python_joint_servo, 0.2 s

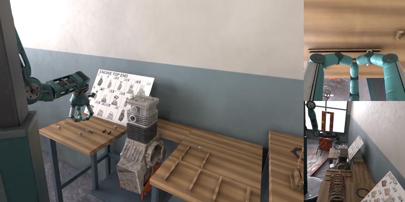R joints 43 6 88 33 -70 123, 393 -213 52, 0 0 -100, -99 -17 0, 10, tips 0 -14 136, 12 7 136, -11 6 137. Torso joints 762. Base. Camera -592 -230 485, 89 -33 -32, -34 -94 4
arm.servo_j([0.746, 0.099, 1.540, 0.570, -1.229, 2.145])
arm.gripper.move(0.010)
arm.move_thumb(0.000, -0.014, 0.136)
arm.move_index(0.012, 0.007, 0.136)
arm.move_middle(-0.011, 0.006, 0.137)
torso.move(0.762)
base.move(0.000, 0.000, 0.000)

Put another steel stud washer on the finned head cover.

arm.servo_j([0.772, 0.114, 1.569, 0.559, -1.262, 2.178])
arm.gripper.move(0.007)
arm.move_thumb(0.000, -0.013, 0.136)
arm.move_index(0.010, 0.006, 0.136)
arm.move_middle(-0.009, 0.005, 0.135)
